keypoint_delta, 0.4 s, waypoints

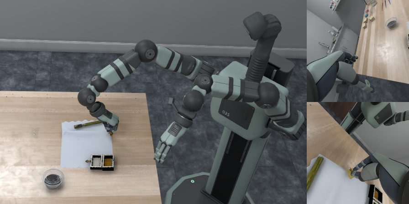R -9 1420 1355, 1 100 0, 100 -1 -9, 0, tips 13 33 104, 14 45 105, 6 37 57, -9 35 51. L 188 1213 1084, 0 100 0, 62 0 78, 81, tips 13 10 103, 18 -89 104, 3 -89 105, -11 -90 102. Camera 1460, 8 67 73, 99 -12 0

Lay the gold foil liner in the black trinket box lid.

R497495489501500502500500498t500503499i500497499m500500500r500500500 L500500500500500500500500500
